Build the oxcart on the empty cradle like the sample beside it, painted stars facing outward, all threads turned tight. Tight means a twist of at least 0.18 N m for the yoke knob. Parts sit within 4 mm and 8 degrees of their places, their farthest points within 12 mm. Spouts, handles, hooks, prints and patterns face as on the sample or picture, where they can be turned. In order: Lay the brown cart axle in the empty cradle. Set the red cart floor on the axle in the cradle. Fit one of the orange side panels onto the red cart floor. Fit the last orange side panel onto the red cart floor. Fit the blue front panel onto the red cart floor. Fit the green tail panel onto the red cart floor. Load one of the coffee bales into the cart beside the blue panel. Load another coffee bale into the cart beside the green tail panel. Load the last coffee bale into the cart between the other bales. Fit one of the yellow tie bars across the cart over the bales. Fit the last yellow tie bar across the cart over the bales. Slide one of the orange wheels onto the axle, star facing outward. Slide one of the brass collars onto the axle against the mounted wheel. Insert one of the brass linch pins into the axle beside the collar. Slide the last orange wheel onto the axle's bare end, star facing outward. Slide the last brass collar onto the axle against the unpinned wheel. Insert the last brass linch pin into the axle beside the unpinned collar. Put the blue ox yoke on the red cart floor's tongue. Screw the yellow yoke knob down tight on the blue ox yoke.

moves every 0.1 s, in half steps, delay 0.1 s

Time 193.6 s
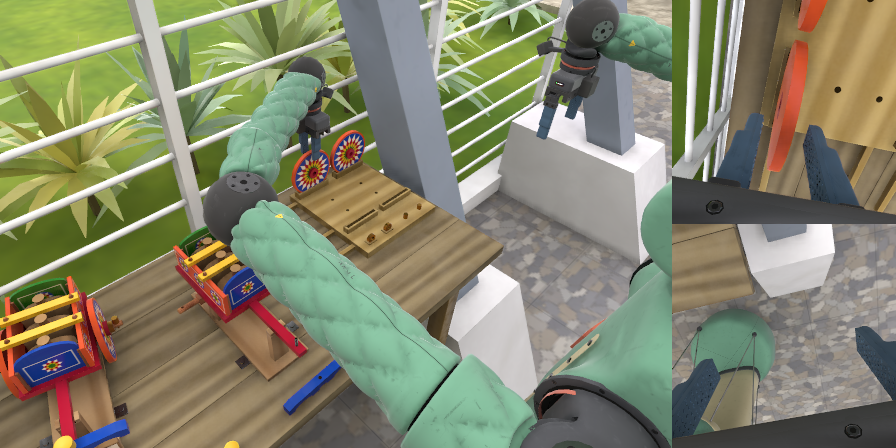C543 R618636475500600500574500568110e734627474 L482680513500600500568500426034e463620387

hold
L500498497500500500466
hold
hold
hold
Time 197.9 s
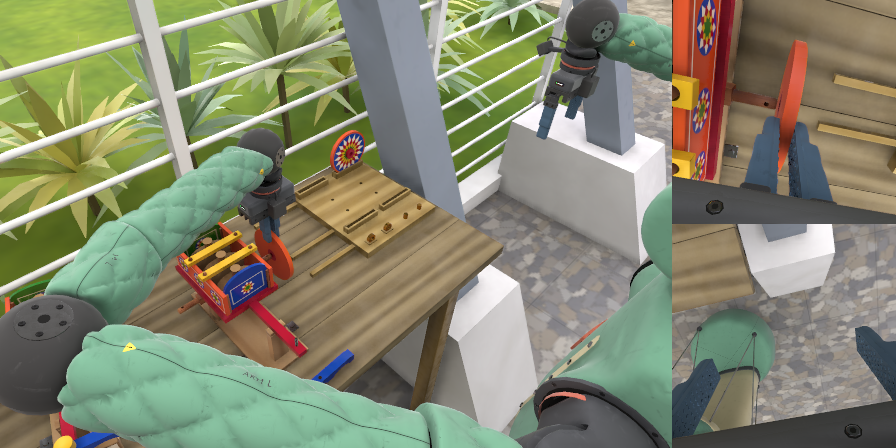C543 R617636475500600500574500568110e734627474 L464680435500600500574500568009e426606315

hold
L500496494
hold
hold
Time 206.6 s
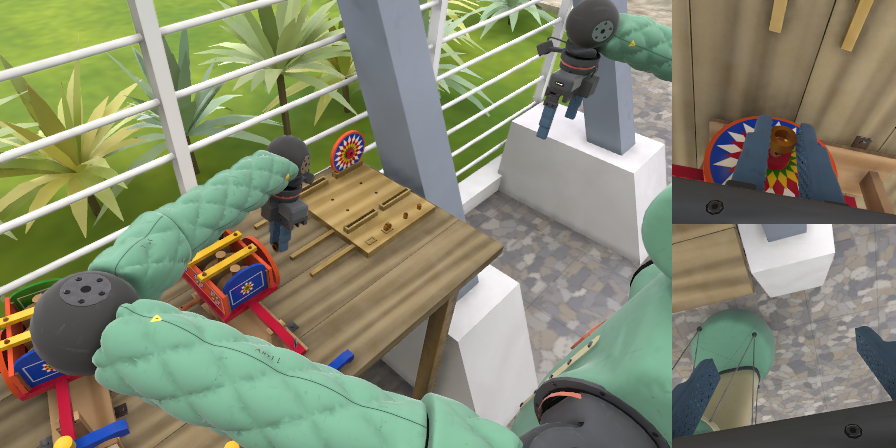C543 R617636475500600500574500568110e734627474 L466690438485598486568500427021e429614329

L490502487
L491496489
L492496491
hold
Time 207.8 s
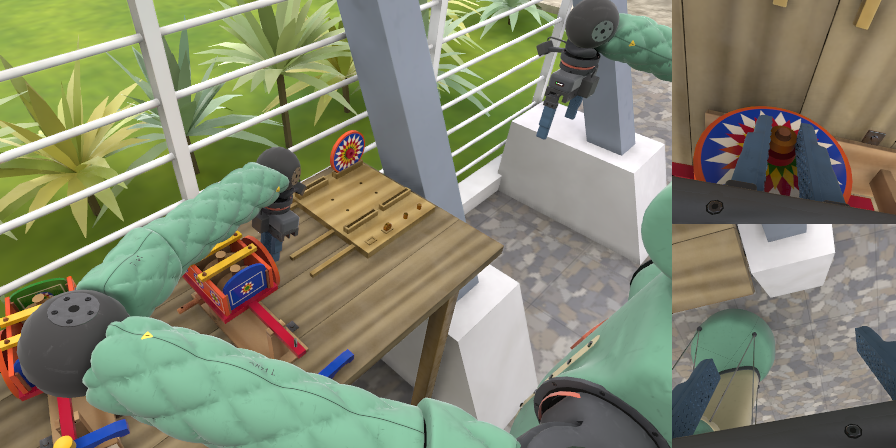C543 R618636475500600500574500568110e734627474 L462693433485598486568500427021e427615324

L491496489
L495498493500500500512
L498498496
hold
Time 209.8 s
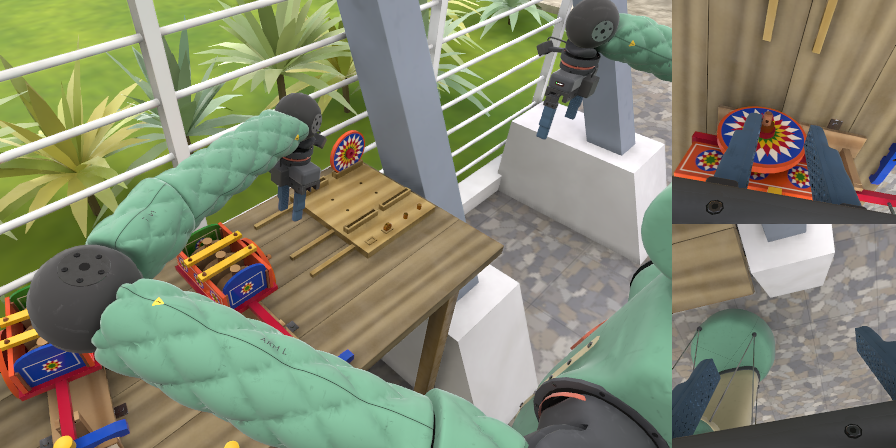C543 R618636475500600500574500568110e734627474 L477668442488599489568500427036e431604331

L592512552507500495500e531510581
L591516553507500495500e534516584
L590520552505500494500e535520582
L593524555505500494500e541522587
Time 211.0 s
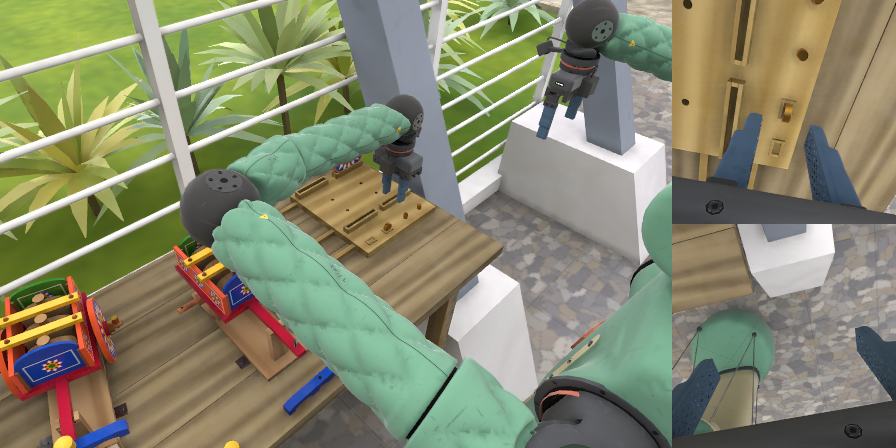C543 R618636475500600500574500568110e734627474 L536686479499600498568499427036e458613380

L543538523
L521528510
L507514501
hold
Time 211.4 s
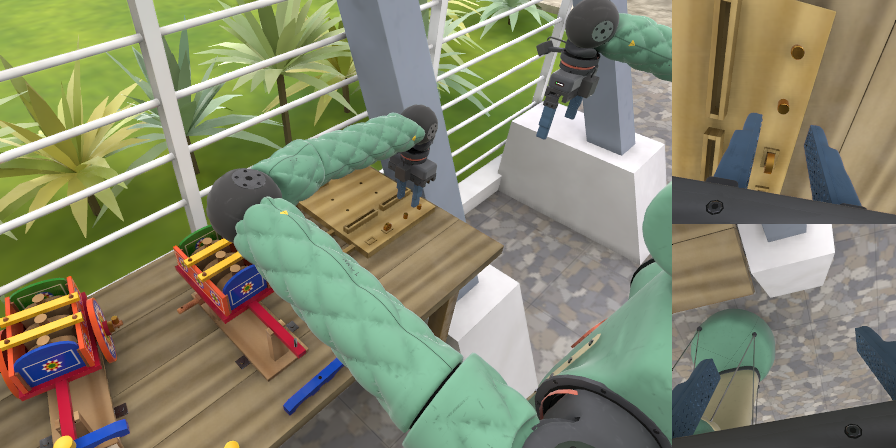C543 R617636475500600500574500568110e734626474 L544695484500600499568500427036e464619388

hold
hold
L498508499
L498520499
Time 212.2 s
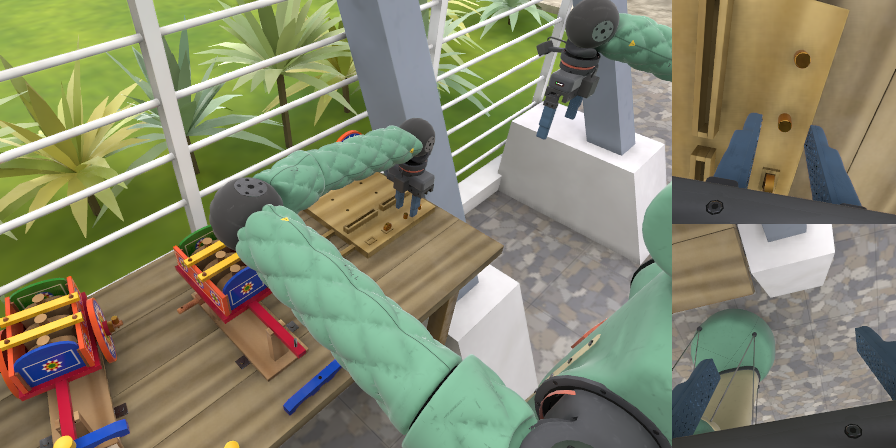C543 R617636475500600500574500568110e734626474 L544704484500600500568500427036e464624389

L501512496
L500502497
hold
L500498497500500500464
hold
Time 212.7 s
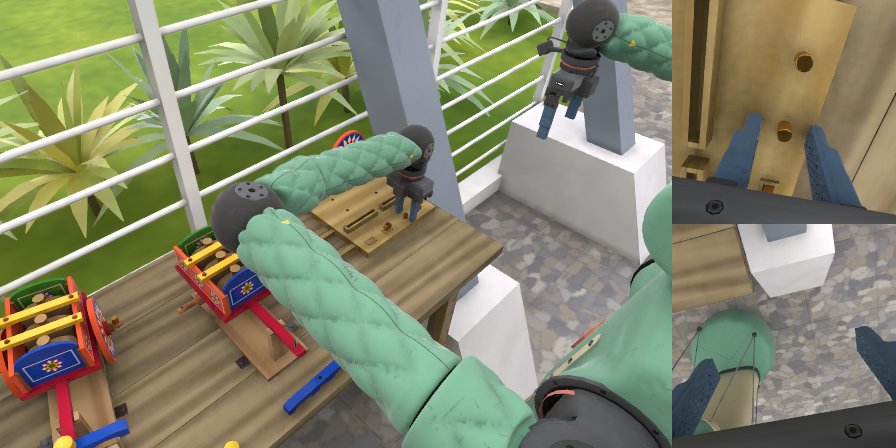C543 R618636475500600500574500568110e734627474 L544707484500600500568500427036e464626389

hold
hold
hold
hold
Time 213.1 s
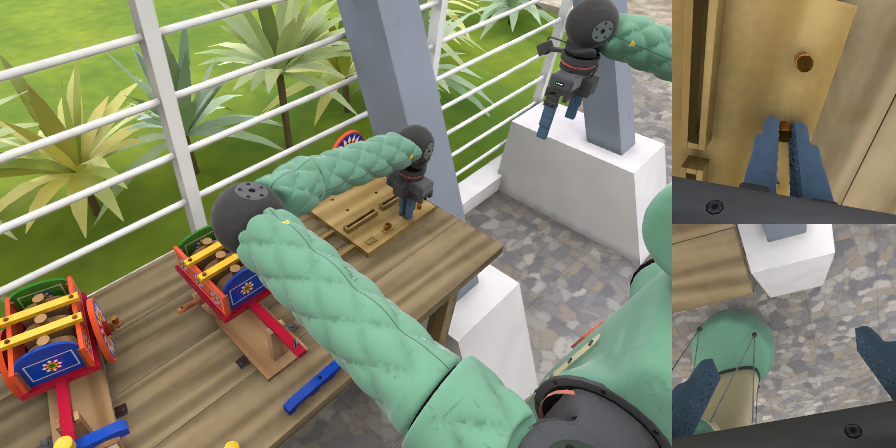C543 R618636475500600500574500568110e734626474 L544707484500600500568500427010e464626389

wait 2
L500488497
L500478497
L500464497
L495450496
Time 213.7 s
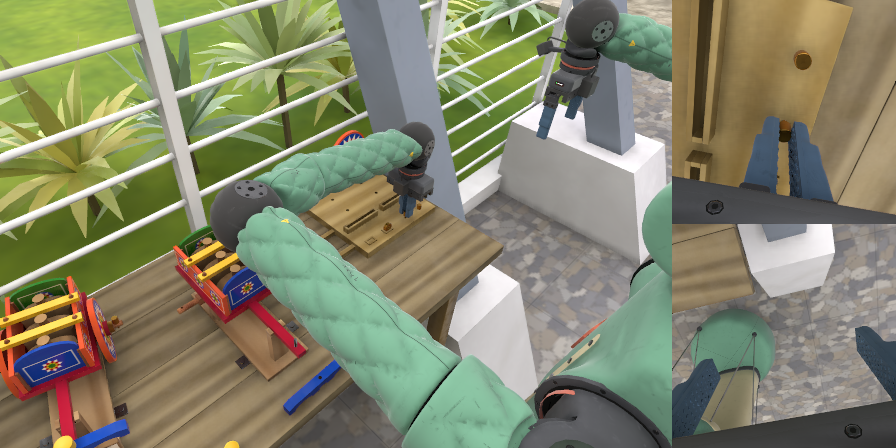C543 R618636475500600500574500568110e734626474 L544704484500600500568500427010e464625389

L479436485
L456428471
L437432457
L425444450
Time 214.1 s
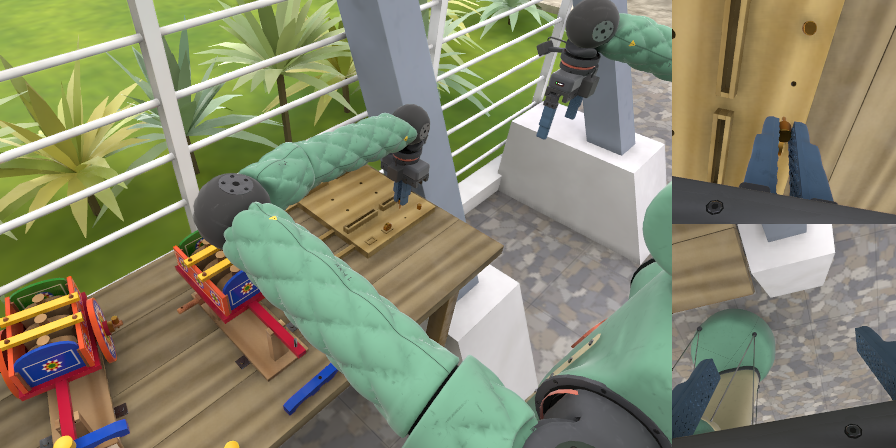C543 R618636475500600500574500568110e734626474 L538691480500600500568500427010e460618384

L417452446e451480437
L413458445e450482432
L413462445e453488432
L414466443e456494431
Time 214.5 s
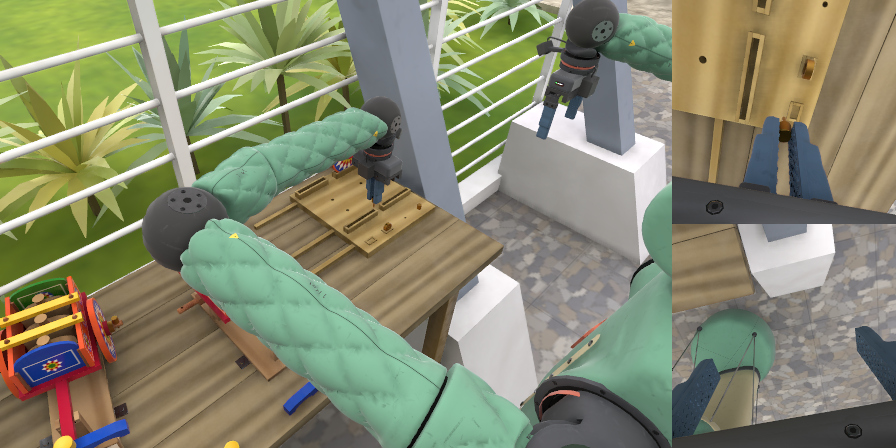C543 R617636475500600500574500568110e734626474 L519681469500600500568500427010e448612368

L413468445e458494428
L410470442e458496423
L408472441e461498422
L410474442
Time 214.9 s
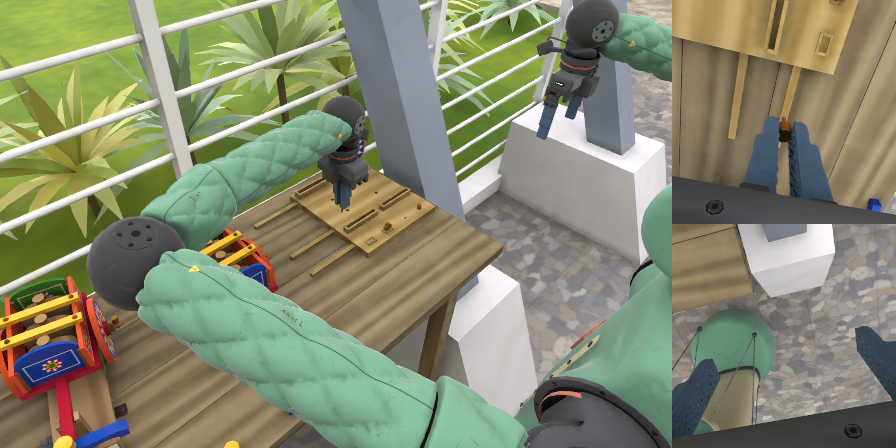C543 R618636475500600500574500568110e734627474 L500675457500600500568500427010e438610350

L413478442
L413482442
L408484441
L408488441e478506427
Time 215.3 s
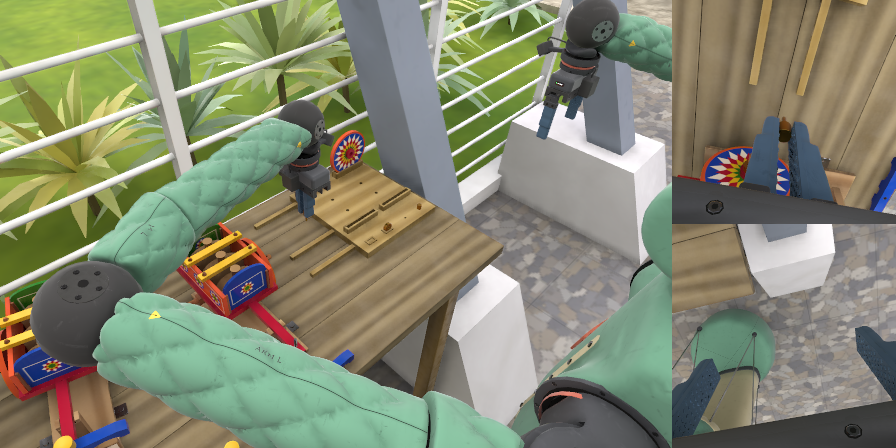C543 R618636475500600500574500568110e734627474 L480671444500600500568500427010e430610331

L413496445e483506436
L422506450e485514443
L449528467
L477548483
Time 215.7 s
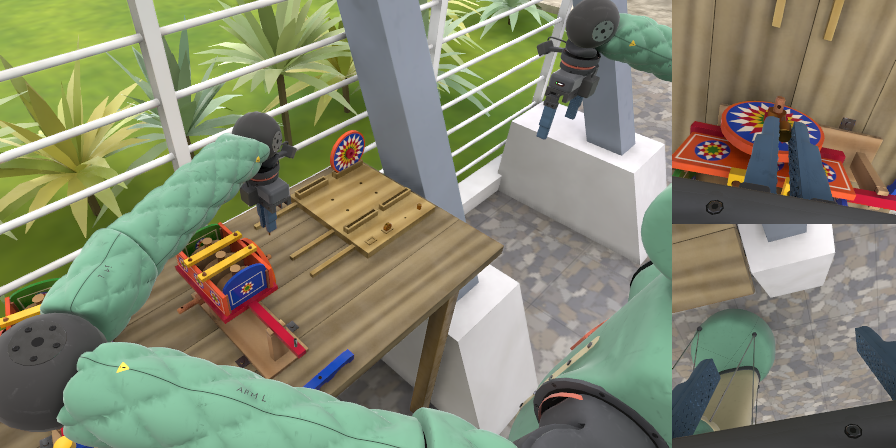C543 R618636475500600500574500568110e734627474 L462671433500600500568500427010e425611314

L492550494
L498536496
L500516497
hold
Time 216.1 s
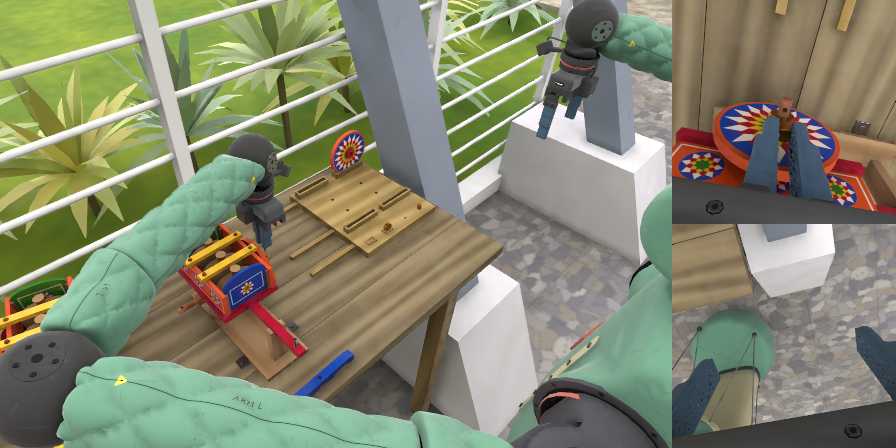C543 R617636475500600500574500568110e734627474 L460681432500600499568500427010e424616311

hold
hold
L503506497
L503514497500502500500
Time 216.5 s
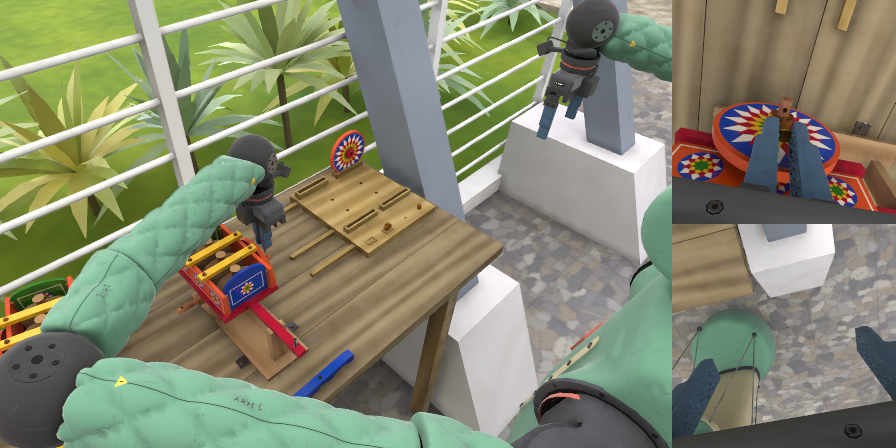C543 R618636475500600500574500568110e734627474 L460681432500600500568500427010e424617311

L500516497
L500512497
L500510497
L500506497
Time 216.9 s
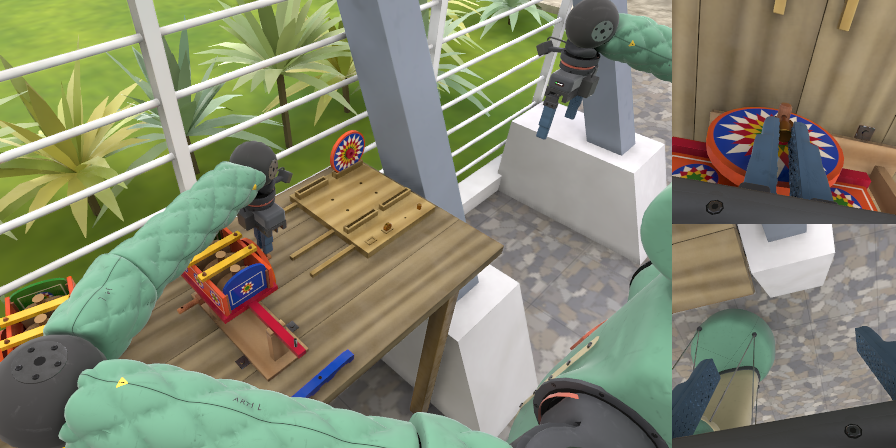C543 R617636475500600500574500568110e734627474 L460685432500600499567500426010e424618312

L500502497
hold
hold
L500504497
L500510497
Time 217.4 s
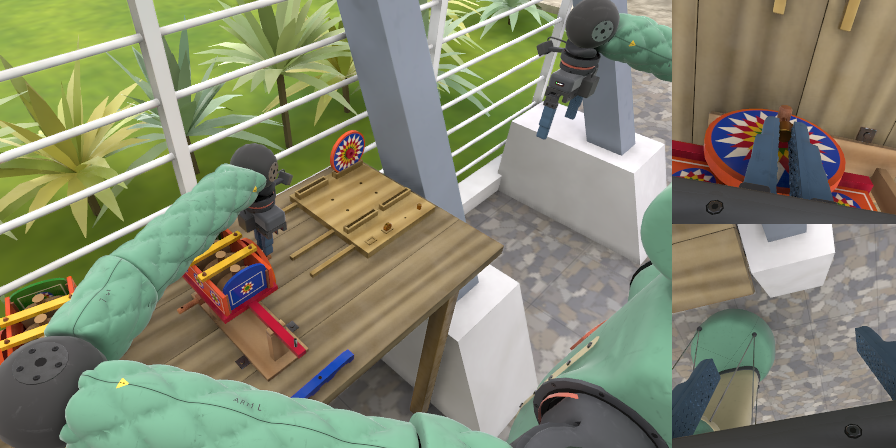C543 R618636475500600500574500568110e734627474 L460686432500600499567500426010e424619312

L500514497
L500510497e501506511
L500506497e501502508
L501502498502500501512
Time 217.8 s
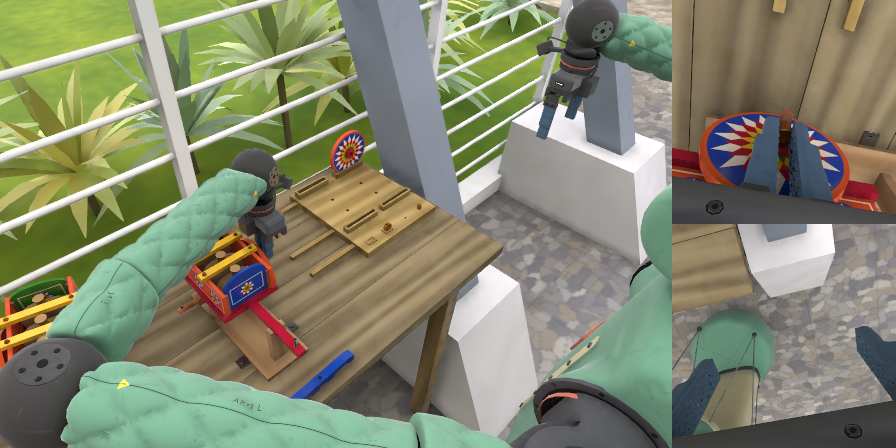C543 R617636475500600500574500568110e734627474 L460689432500600499567500426010e423620312

hold
hold
hold
hold
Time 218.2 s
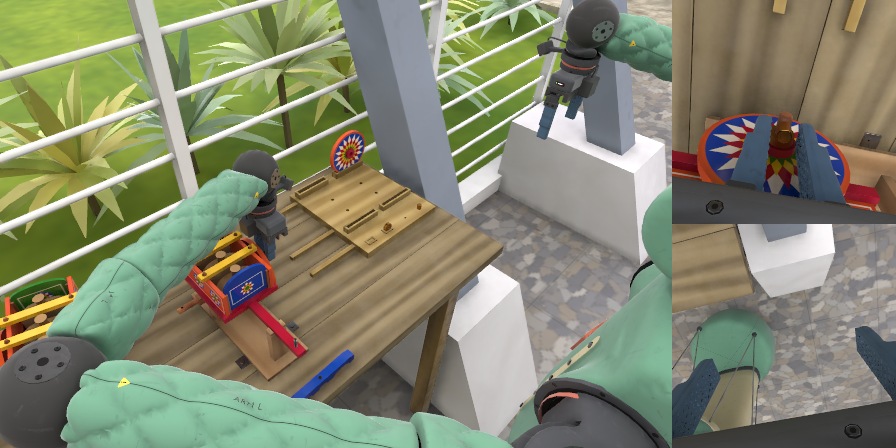C543 R618636475500600500574500568110e734627474 L461690432499600500567500426022e423620312

hold
L501486496
L501476496
L500458497
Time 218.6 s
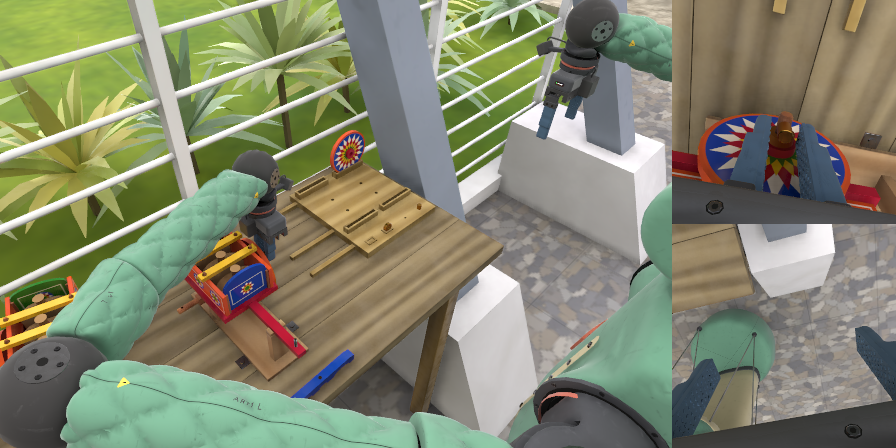C543 R617636475500600500574500568110e734627474 L461689432499600500567500426022e423620312

L500442497
L500432497
L502430501e507472511
L510432522503500497500e511470530
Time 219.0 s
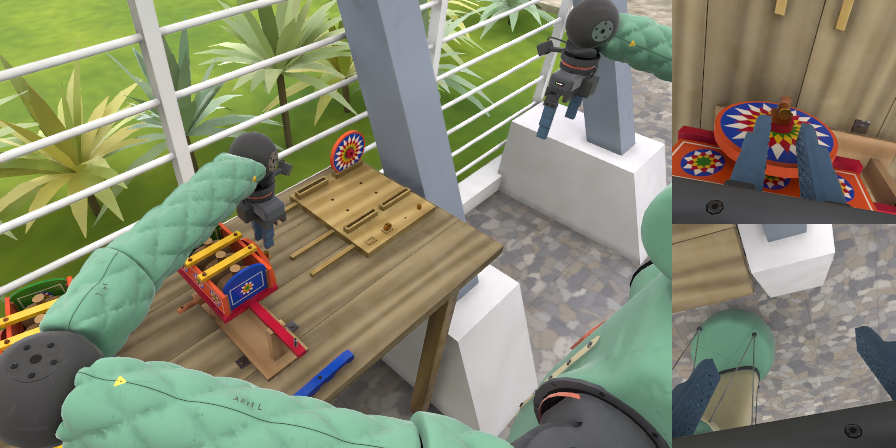C543 R618636475500600500574500568110e734627473 L461678432499600500567501426022e424615311

L522440545504500495500
L531452568505500494500
L540464586506500492512
L543476594508500491500
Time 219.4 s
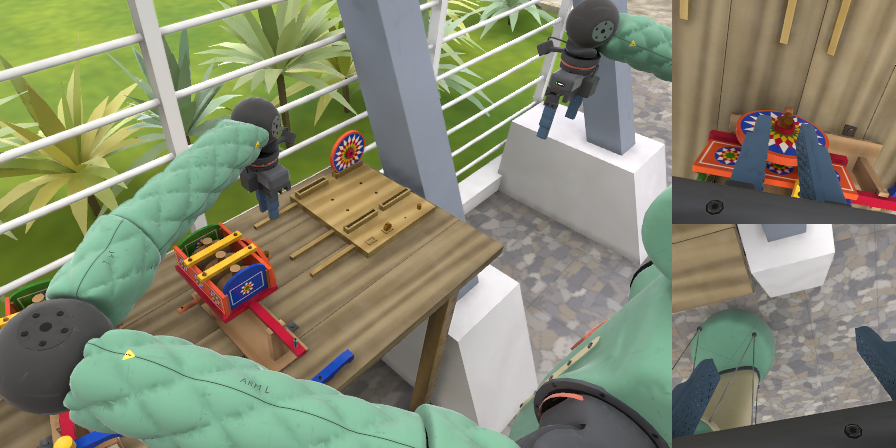C543 R618636475500600500574500568110e734627473 L465665442502600503567500426022e427610319

L545480593508500491500e528504591
L545484593509500492500e532504592
L545486593509500492500e535510592
L545490593509500492500e538514592
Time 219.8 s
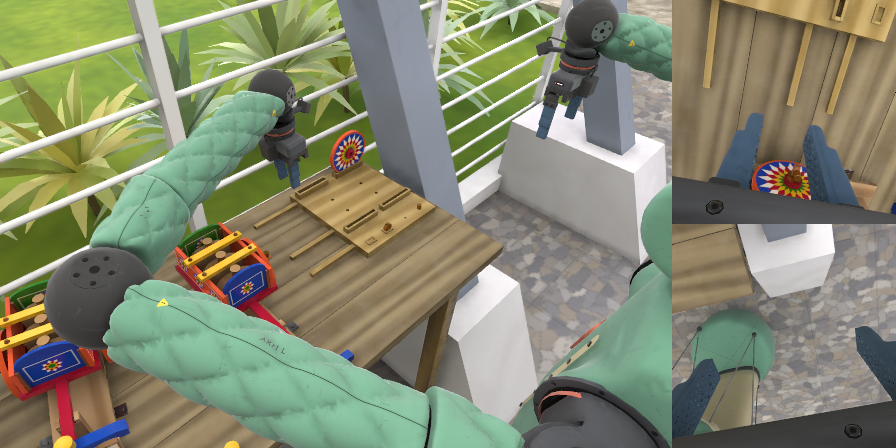C543 R617636475500600500574500568110e734627474 L474661463509599508567500426034e432609338

L545492596509500492500
L545494598511500491500
L545496596511500491500
L543496594509500492500
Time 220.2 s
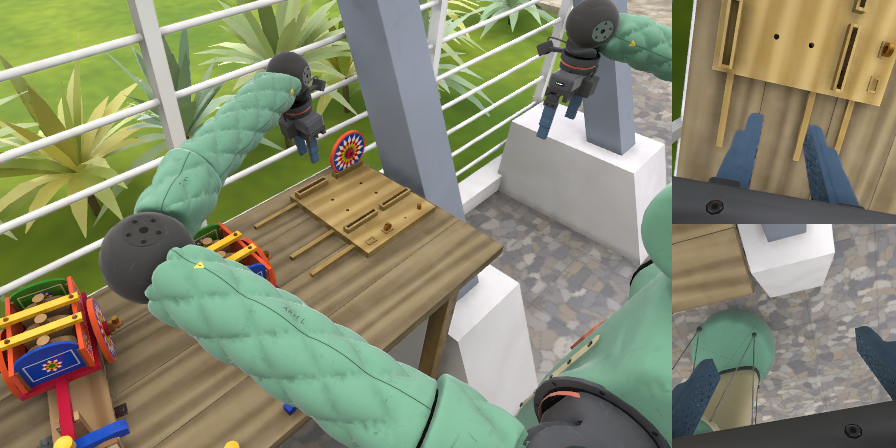C543 R618636475500600500574500568110e734627474 L485660485516598513567499426034e440612356

L545500596509498492500
L543500594509498492500
L545502596509500492500
L545506593509500492500e571526586
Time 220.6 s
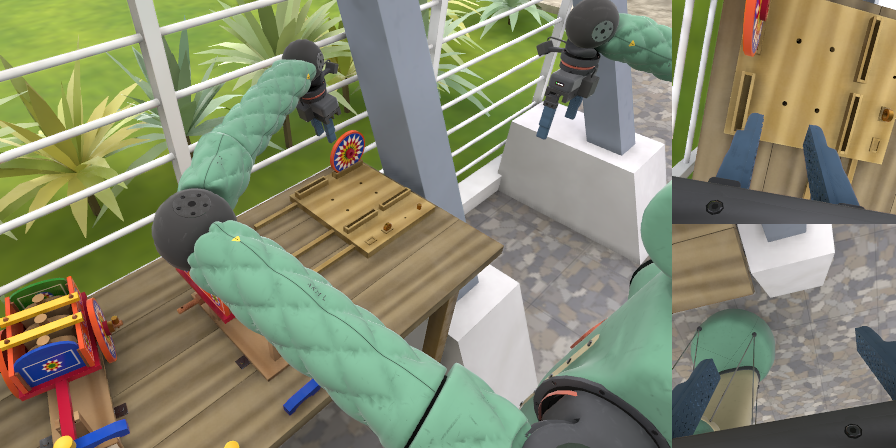C543 R618636475500600500574500568110e734627474 L494660507522596519568499427034e451616373

L543510591509500492500e577524586
L540514589509500492500
L535518579511500493500
L524520552
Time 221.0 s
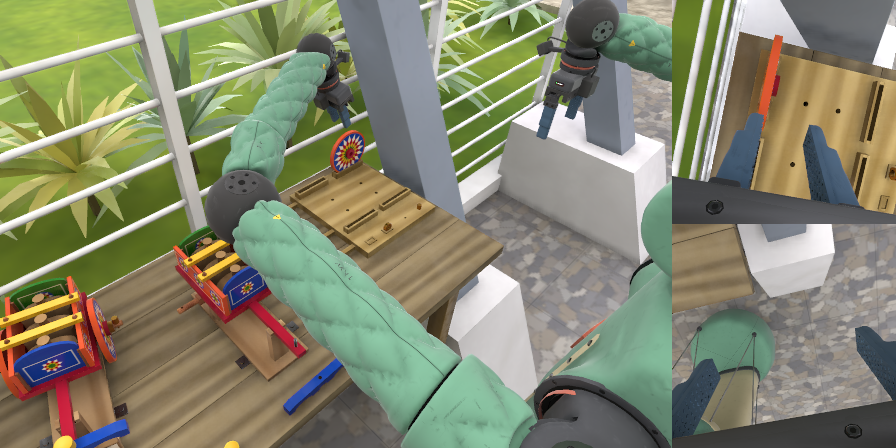C543 R618636475500600500574500568110e734627474 L504663528528593524568499426034e466620390

L511518525504498498500
L502510507
hold
hold
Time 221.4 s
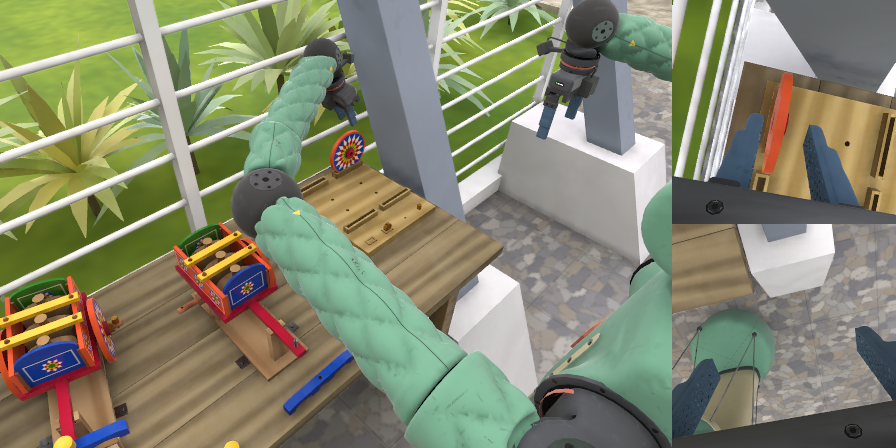C543 R617636475500600500574500568110e734626474 L507667536530591528568500427034e472624395

hold
L501504498
L500514497
L498528496
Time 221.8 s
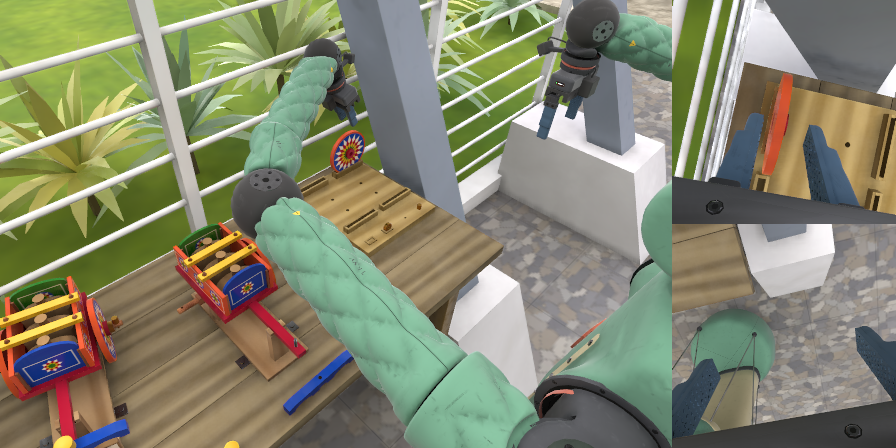C543 R618636475500600500574500568110e734627474 L508668536530591528568500427034e472624395

L498534496
L500532497
L500528497
L501520496
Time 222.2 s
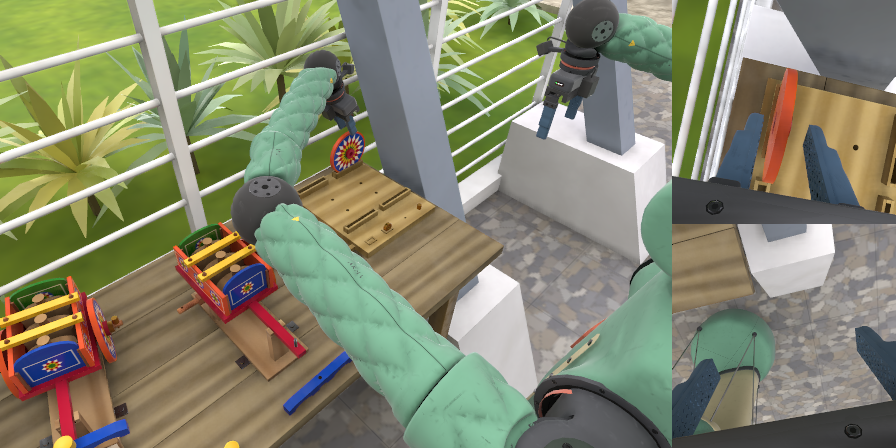C543 R617636475500600500574500568110e734627474 L507675537530591528568500427034e471628395

L501510496
L500504497
L500500497
L500498497
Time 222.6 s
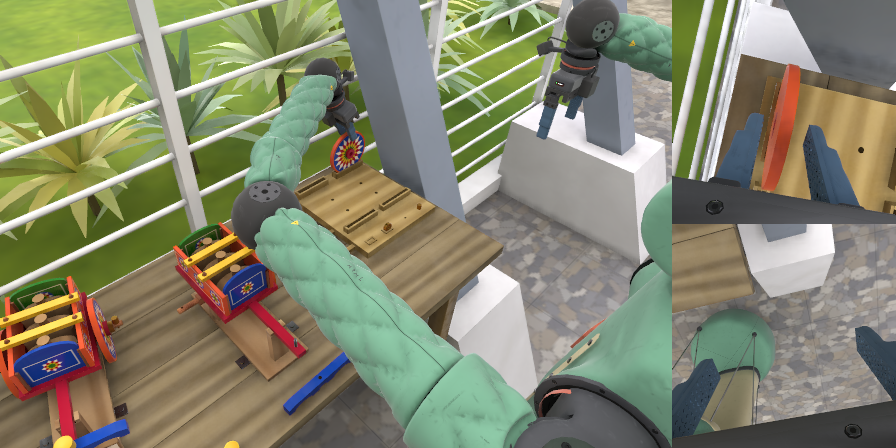C543 R618636475500600500574500568110e734627474 L507679536530591528568500427034e471630395

L500498497500500500466
hold
hold
hold
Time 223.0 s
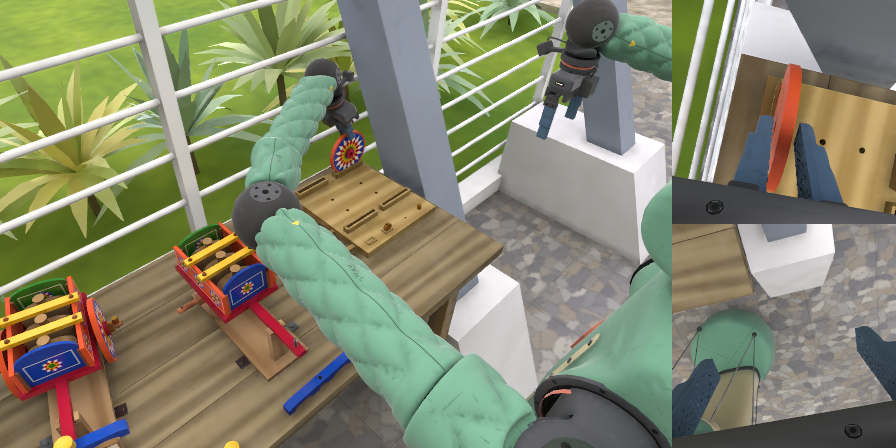C543 R618636475500600500574500568110e734627474 L507679537530591528568500427009e471631395

hold
hold
L501488496
L501476496
L500460497
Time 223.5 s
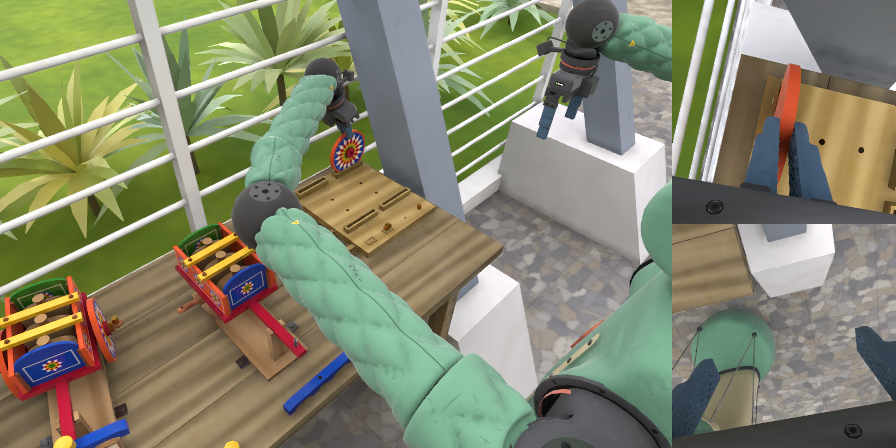C543 R618636475500600500574500568110e734627474 L508678536530591528568500427009e471630395

L496446492500502500500
L486434473500508500500
L473430451501514498500
L459434431501520498500
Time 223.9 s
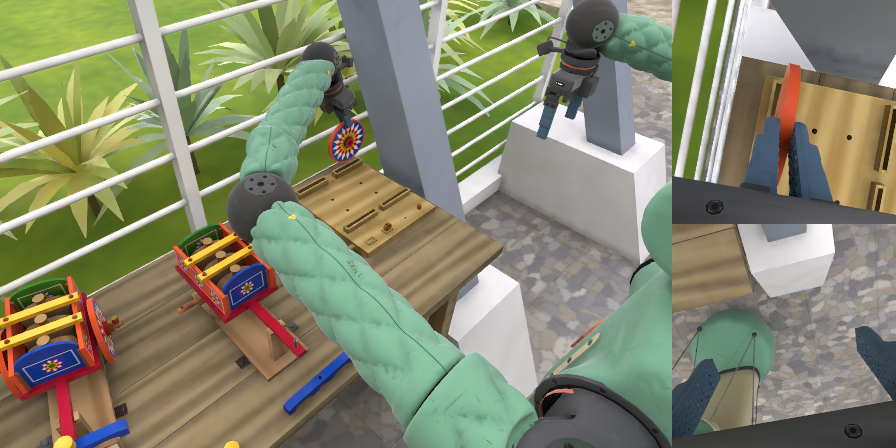C543 R618636475500600500574500568110e734627474 L506667533531591526565500424009e470625394

L452442420500524500500
L449448415500526500500
L450454413500526500500
L449458412498528499500
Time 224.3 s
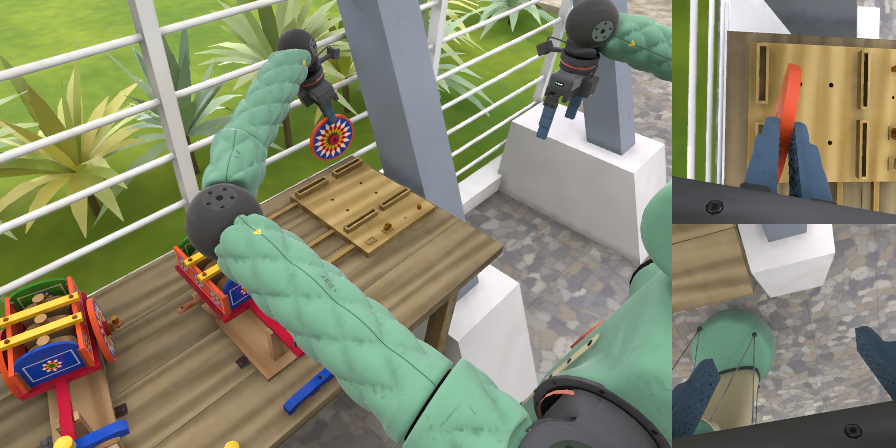C543 R617636475500600500574500568110e734627474 L495655516535591521551501414009e457621381

L445458410498528499500
L445462410500528500500e463492451
L445464407500528500500e465494452
L445466407498528499500
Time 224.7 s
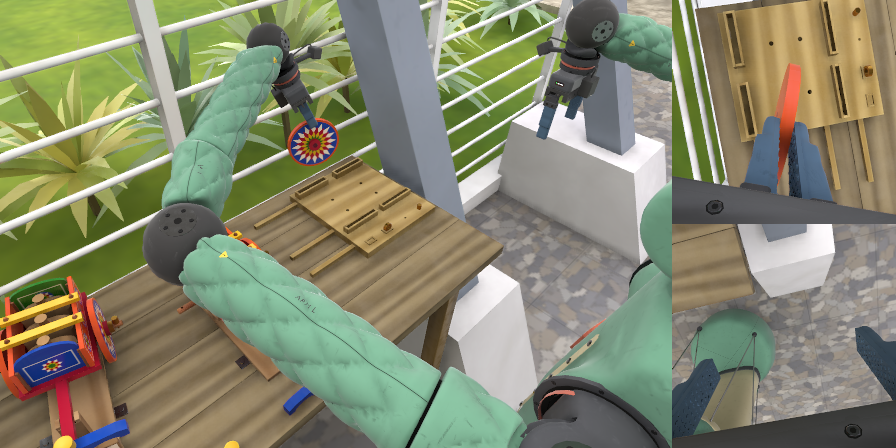C543 R617636475500600500574500568110e734627474 L484647498538591514532501405009e446619368

L442468407498528499500
L444472408500528500500
L444472405500530500500
L444476405497530500500
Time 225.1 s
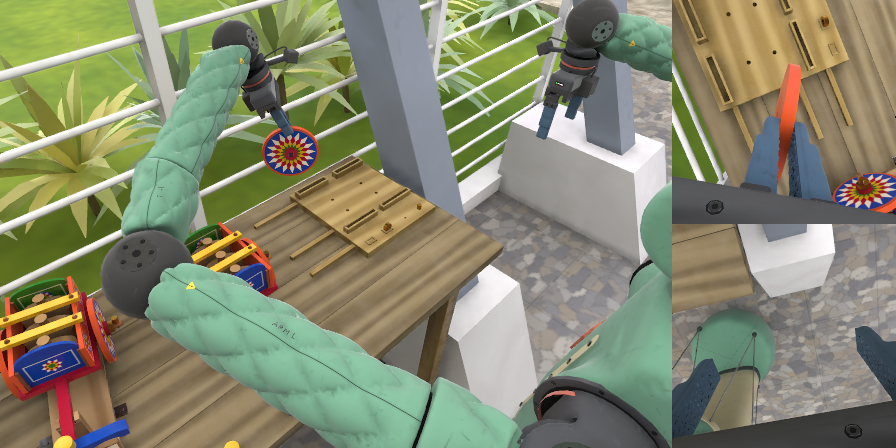C543 R617636475500600500574500568110e734627474 L471641478540591505511501401009e438619353

L442476407497528500500e479496454
L442478407500528500500
L444480405500530500500
L442482407500530500500e483486446
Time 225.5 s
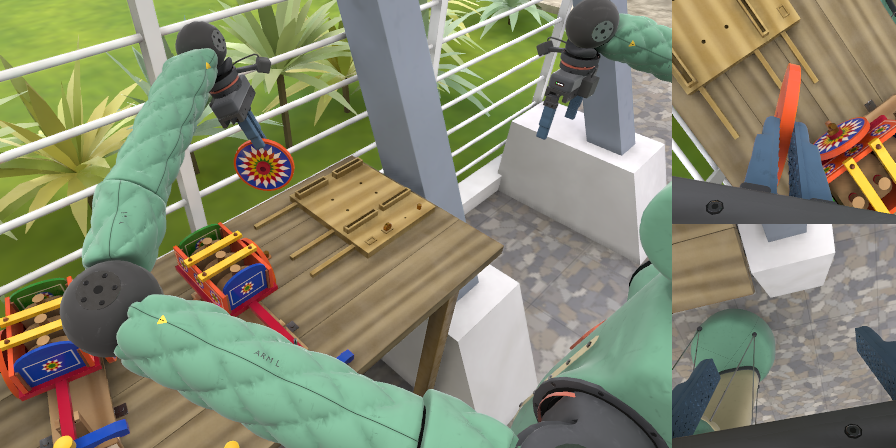C543 R618636475500600500574500568110e734627474 L459636458540591496489501401009e431618339

L442486407498528499500e487452434
L441486406500528500500e490446431
L441488403500530500500e492458435
L439494404500530500500e495462438
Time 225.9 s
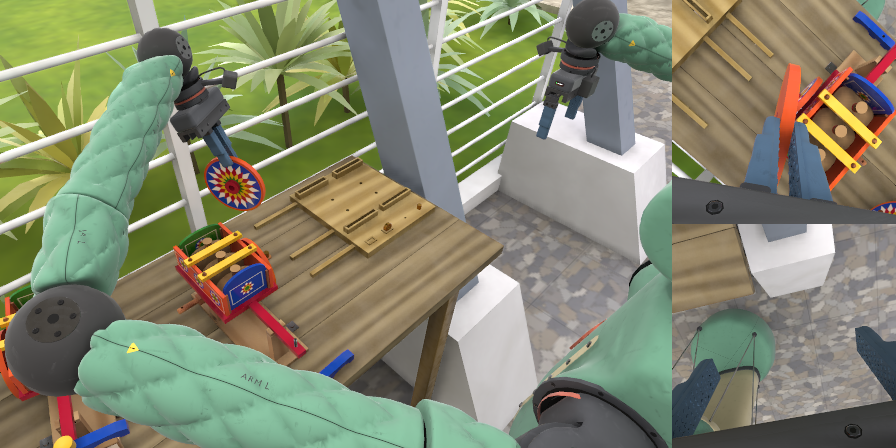C543 R618636475500600500574500568110e734627473 L447634437538591487468501405009e427610322

L441500406500528500500e500452438
L440504407499528502500e503454440
L441508408499528502500e502468444
L444518408500528500500e502474444
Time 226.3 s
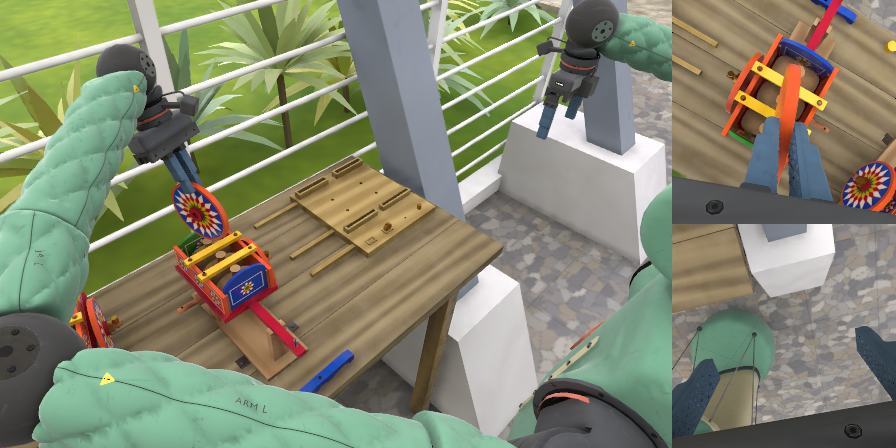C543 R618636475500600500574500568110e735627473 L433635417535591479448500415009e427600305

L444528408500528500500e501484446
L448542416500526500500e496508455
L451558427500522500500e491530461
L464576443500516500500e489540470
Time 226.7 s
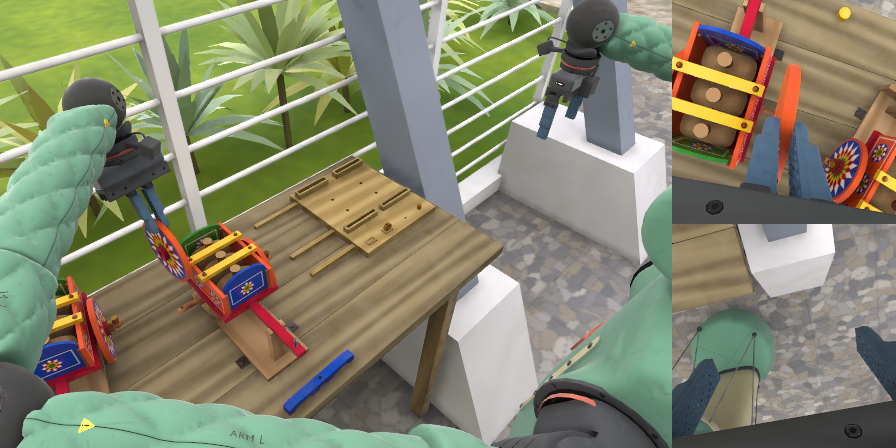C543 R618636475500600500574500568110e735627473 L422643399530591473432501427009e427597290

L477588462500512500500e489542485
L488590480e490540499
L496586492e491536508
L501582496e491534514
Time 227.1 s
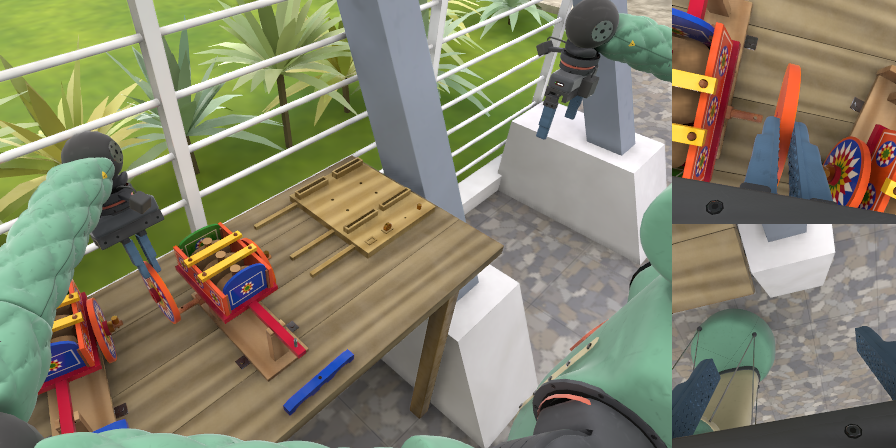C543 R617636475500600500574500568110e735627473 L417663392528591470427501432009e424605283

L501576498e493532515
L501558498
L500536497
L500516497
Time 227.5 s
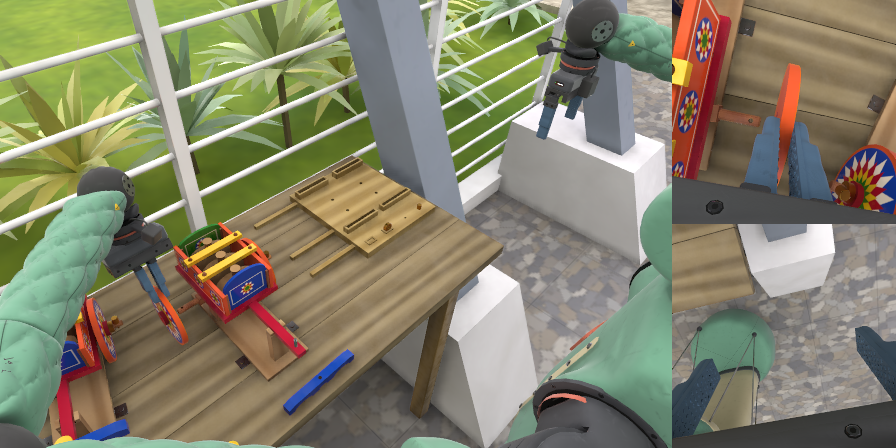C543 R617636475500600500574500568110e735627473 L417678392528591470427500432009e423612284

hold
hold
hold
hold
L508496506500502500500
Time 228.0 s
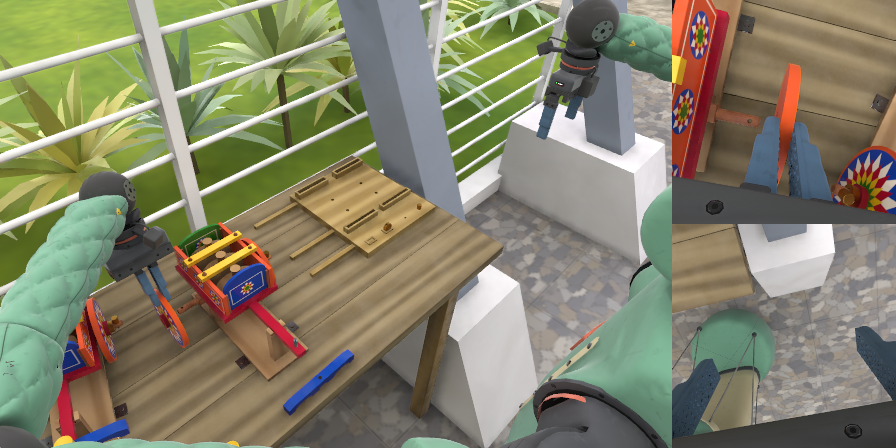C543 R618636475500600500574500568110e735627473 L417679392528591471427500432009e423613284

L514496512
L515496513
L512496507
L510496506
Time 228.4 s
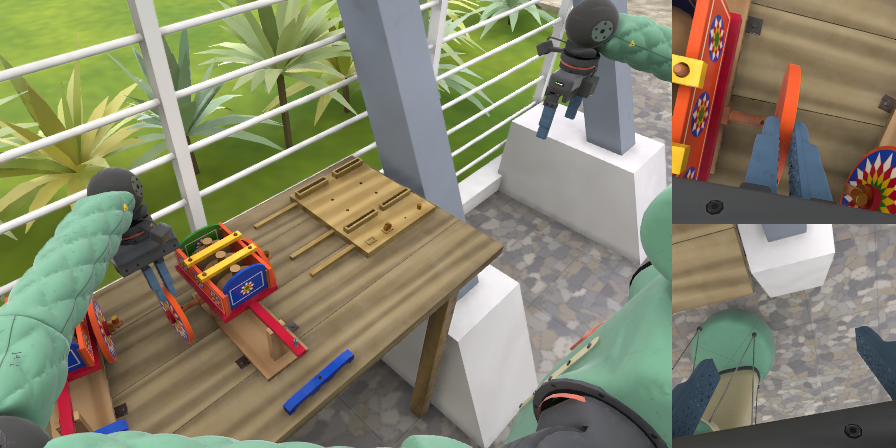C543 R617636475500600500574500568110e735627473 L420679395527591470426500433009e423613286

L507496504
L504498501
hold
hold
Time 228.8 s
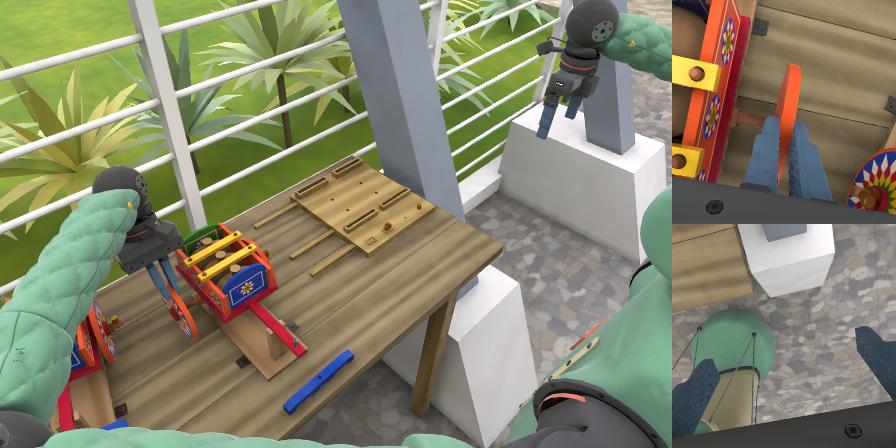C543 R617636475500600500574500568110e735627473 L421679396528591470426500433009e423613287

L504496501
L510494506
L515494510
L515496513e501496527
